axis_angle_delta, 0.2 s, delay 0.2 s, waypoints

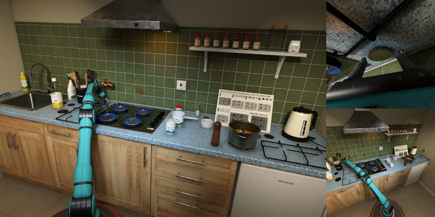R 857 716 24, 53 -9 -84, 17 98 0, 82. Base. Camera -440 -897 720, 77 53 -36, 58 -81 3

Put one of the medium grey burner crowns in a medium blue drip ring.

position: 0.6 -0.1 -0.9
base: 0.0 0.0 0.0
